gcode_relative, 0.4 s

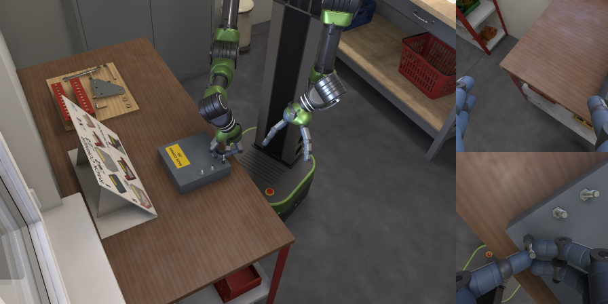R 573 134 78, 12 -7 -99, 65 -75 13, 0, tips 0 -9 129, 12 9 131, -12 5 130. L 511 339 213, 62 16 -77, 12 -99 -11, 126, tips 0 75 145, 12 -74 147, -12 -74 147. Base. Camera 1387 736 1229, -54 -39 -74, -62 78 4

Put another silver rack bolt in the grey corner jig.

G4 P0
